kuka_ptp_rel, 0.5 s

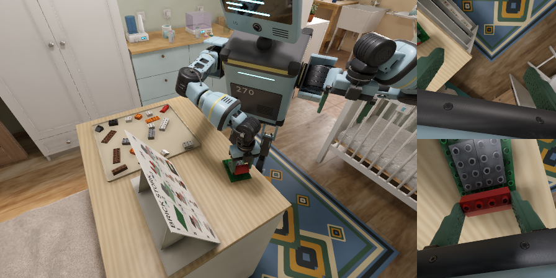R joints 119 -2 -105 80 97 -75 39, 468 78 905, 0 0 -100, -66 75 0, 63. L joints 150 70 -86 120 -59 115 -123, 338 340 1185, 0 0 -100, 0 100 0, 110. Torso joints 432. Base. Camera 1048 201 1583, -67 -32 -67, -45 89 2

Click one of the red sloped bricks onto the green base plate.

R: PTP_REL {A1 -0.77, A2 -0.92, A3 -0.29, A4 -1.10, A5 -0.34, A6 0.12, A7 -0.14}
R: GRIP(52.9)
L: PTP_REL {A1 -0.01, A2 0.08, A3 -0.01, A4 0.00, A5 -0.03, A6 0.01, A7 -0.09}
